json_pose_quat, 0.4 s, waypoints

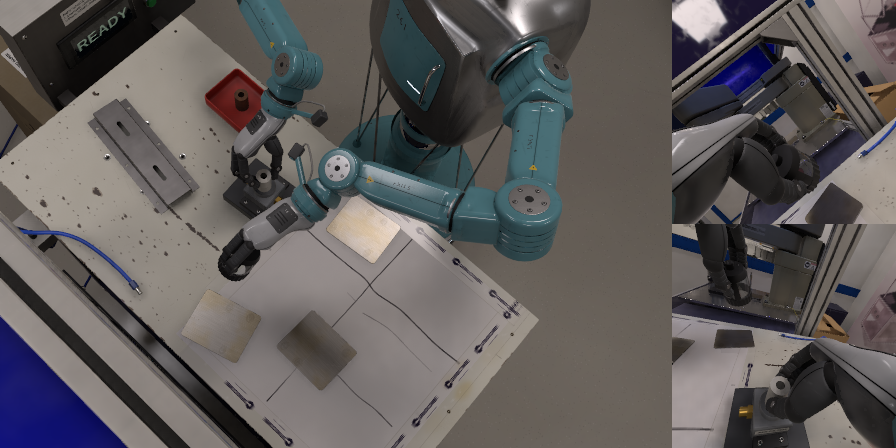R 517 105 110, 4 43 -90, 100 -8 1, 21, tips 15 26 124, 21 63 126, 4 62 125. L 625 254 208, 48 1 -88, -86 -22 -47, 44, tips 16 -16 124, 22 -75 125, 4 -74 125. Base. Camera 732 593 1324, -23 -27 -94, -88 48 8
{"right": {"position": [0.517, 0.105, 0.110], "rotation": [0.145, -0.718, -0.661, -0.165], "gripper": 0.021, "thumb": [0.015, 0.026, 0.124], "index": [0.021, 0.063, 0.126], "middle": [0.004, 0.062, 0.125]}, "left": {"position": [0.625, 0.254, 0.208], "rotation": [0.159, -0.758, 0.604, -0.188], "gripper": 0.044, "thumb": [0.016, -0.016, 0.124], "index": [0.022, -0.075, 0.125], "middle": [0.004, -0.074, 0.125]}, "base": [0.000, 0.000, 0.000]}

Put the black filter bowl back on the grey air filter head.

{"right": {"position": [0.517, 0.105, 0.108], "rotation": [0.146, -0.718, -0.660, -0.164], "gripper": 0.026, "thumb": [0.015, 0.023, 0.125], "index": [0.021, 0.065, 0.126], "middle": [0.004, 0.065, 0.125]}, "left": {"position": [0.625, 0.253, 0.207], "rotation": [0.158, -0.758, 0.604, -0.188], "gripper": 0.030, "thumb": [0.017, -0.036, 0.120], "index": [0.021, -0.061, 0.123], "middle": [0.005, -0.068, 0.123]}}
